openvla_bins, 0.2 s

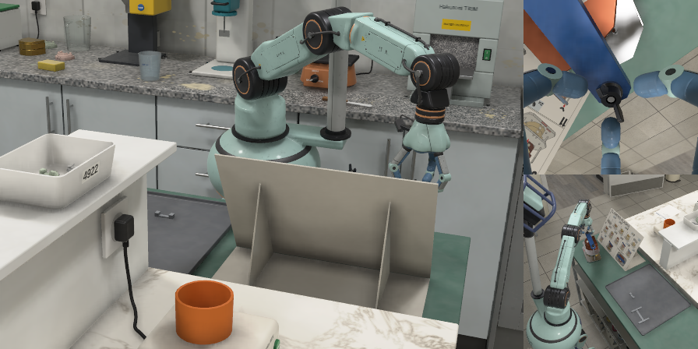R 338 29 1626, -4 94 35, 100 4 1, 43, tips 0 -29 132, 26 14 132, -25 15 132. Base. Camera 741, 3 -94 -35

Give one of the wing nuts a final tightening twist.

128 129 129 128 128 128 77 128 128 128 128 128 128 128 128 128 128 128 128
